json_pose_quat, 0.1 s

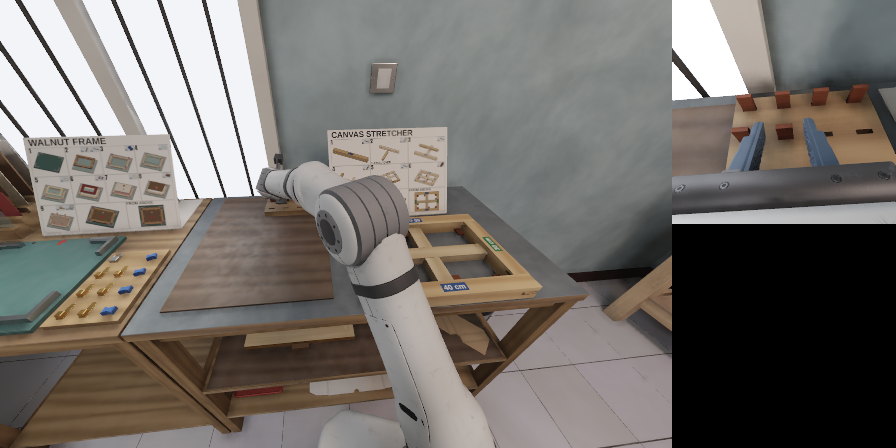R 679 476 66, 78 22 -58, 28 -96 0, 41. Base. Camera 9 166 461, 79 15 -60, 18 -98 0
{"arm": {"position": [0.679, 0.476, 0.066], "rotation": [0.063, -0.879, -0.124, -0.455], "gripper": 0.041}, "base": [0.000, 0.000, 0.000]}

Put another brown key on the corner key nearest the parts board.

{"arm": {"position": [0.683, 0.477, 0.063], "rotation": [0.067, -0.878, -0.122, -0.459], "gripper": 0.028}}
